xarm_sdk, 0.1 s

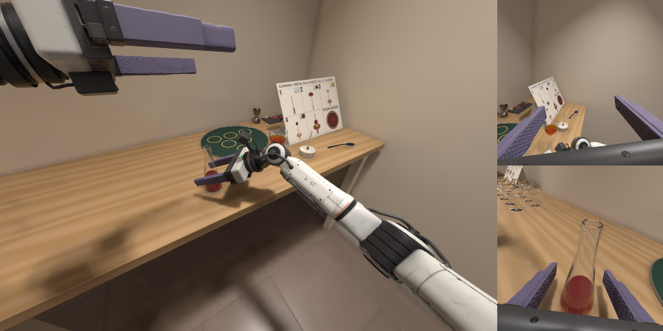R 590 170 63, 19 89 -42, 98 -21 0, 86. L 459 88 403, 64 -77 -7, -73 -63 27, 128. Base. Head 3 36. Camera 157 4 419, 80 4 -59, 4 -100 0
right.set_servo_cartesian([589.9, 169.7, 62.8, 179.9, -65.0, 78.0])
right.set_gripper_position(572)
left.set_servo_cartesian([458.9, 88.0, 403.2, 104.2, -73.6, 26.2])
left.set_gripper_position(850)
base.move(0.0, 0.0, 0.0)
head.move(2.6, 36.5)

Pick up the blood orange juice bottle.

right.set_servo_cartesian([589.8, 169.7, 62.4, 180.0, -65.0, 78.0])
right.set_gripper_position(307)
